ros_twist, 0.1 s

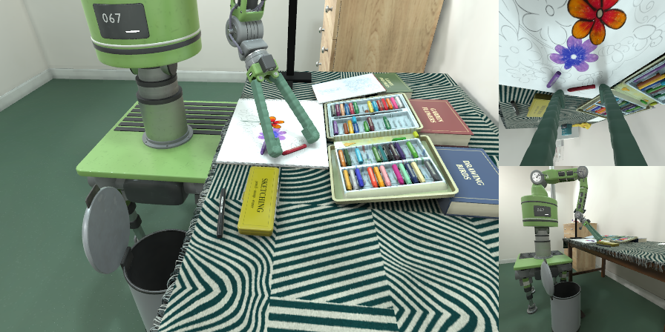R 403 490 736, 55 45 -71, -62 79 2, 92. Camera 1132 487 1189, -80 -12 -59, -13 99 -3

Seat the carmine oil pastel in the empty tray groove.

twist: {linear: {x: -0.001, y: -0.001, z: -0.021}, angular: {x: 0.00, y: 0.00, z: 0.00}}
gripper: {position: 0.092}
